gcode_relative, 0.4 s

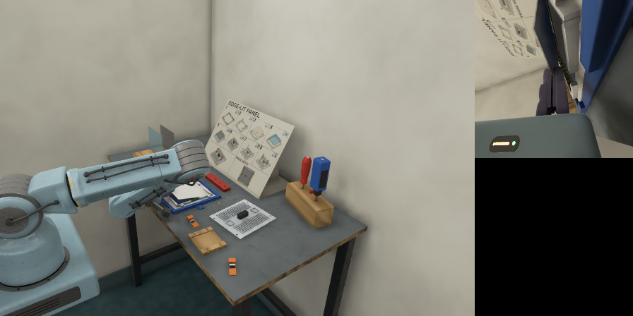R 520 186 835, 96 21 -20, -20 1 -98, 0. Base. Camera 71 -796 1481, 55 72 -43, 81 -59 4

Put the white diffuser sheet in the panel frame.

G91 G1 X0.2 Y0.0 Z0.6 A-0.3 B-0.1 C0.1 S40.1
